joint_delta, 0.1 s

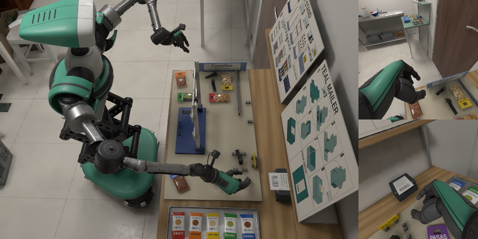R joints 94 57 -113 67 -147 13 -42, 724 -414 902, 63 50 -60, 62 -78 0, 17, tips 15 25 124, 15 69 125, 7 43 74, -10 40 66, -22 39 60. L joints 118 46 -102 123 69 -115 172, 476 208 1048, 50 1 -86, 4 -100 1, 16, tips 15 -25 125, 15 -69 126, 6 -43 74, -10 -40 66, -21 -39 59. Torso joints 242. Base. Camera 574 -945 2079, -9 57 -82, 100 5 -7

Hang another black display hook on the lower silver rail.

R463479526472475499516500t500500500i500499500m500500500l500500500 L500500500500500500501499t500500500i500501500m500500500r500500500l500500500
